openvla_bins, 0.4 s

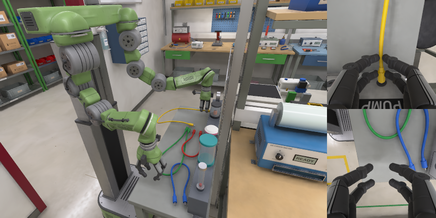R -47 260 700, 5 85 52, 92 16 -35, 31, tips 18 -23 146, 18 23 146, -18 23 146, -18 -23 147. L 287 4 1190, 6 86 51, 39 -49 78, 3, tips 19 8 147, 18 -11 148, -18 -12 145, -18 13 145. Base. Camera 681, -5 -85 -52

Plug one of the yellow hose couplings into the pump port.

127 128 128 128 128 128 61 128 128 128 128 128 128 128 128 128 128 128 128 135 128 124 128 128 128 0 128 128 128 128 128 128 128 128 128 128 128 128 128 128 128
